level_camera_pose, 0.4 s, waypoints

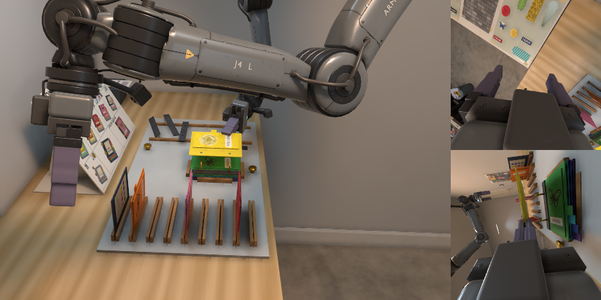R 25 566 1136, -36 16 -92, 0 99 17, 4. L -201 319 472, -11 93 -36, -30 31 90, 94. Base. Camera 1496, 2 48 88, 100 -4 0
R506641534464516408500599517004 L450580368489593464470531590094 B500500500

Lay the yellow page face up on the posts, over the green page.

R506643534464516408500599517000
